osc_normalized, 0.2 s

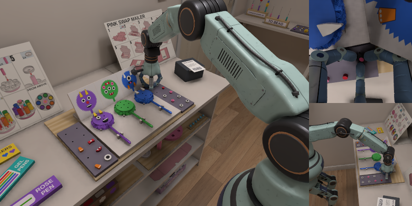R 563 -296 22, -1 0 -100, 64 -76 -1, 17, tips 0 -17 133, 14 8 133, -15 8 133. Base. Camera 60 393 606, 44 -65 -62, -80 -59 4

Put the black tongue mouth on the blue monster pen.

[-0.003, -0.002, -0.004, 0.000, 0.000, 0.000, 0.89, 0.000, 0.014, 0.000, -0.016, -0.009, 0.000, 0.013, -0.008, 0.000, 0.000, 0.000, 0.000]
